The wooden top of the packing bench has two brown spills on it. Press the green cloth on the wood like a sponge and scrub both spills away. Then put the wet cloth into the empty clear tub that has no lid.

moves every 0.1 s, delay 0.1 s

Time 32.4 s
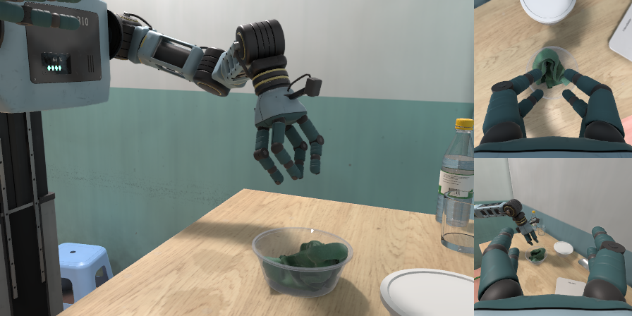C513 R458483362593507536537489408112t519434631i519566631m481566631r481434631e371537377 L525542416527591469424500434031t519524631i519476631m481476631r481524631e488505506

hold
hold
hold
hold
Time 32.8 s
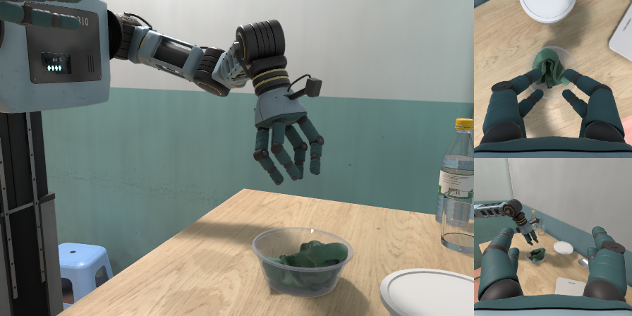C513 R458483362593507536537489408112t519434631i519566631m481566631r481434631e371537377 L525542416527591469424500434031t519524631i519476631m481476631r481524631e488505506

hold
hold
hold
hold
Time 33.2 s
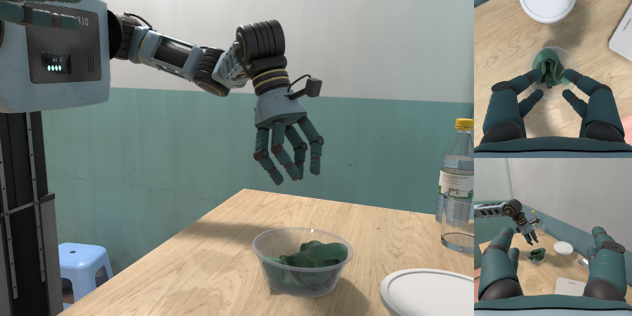C513 R458483362593507536537489408112t519434631i519566631m481566631r481434631e371537377 L525542416527591469424500435031t519524631i519476631m481476631r481524631e488505506

hold
hold
hold
hold
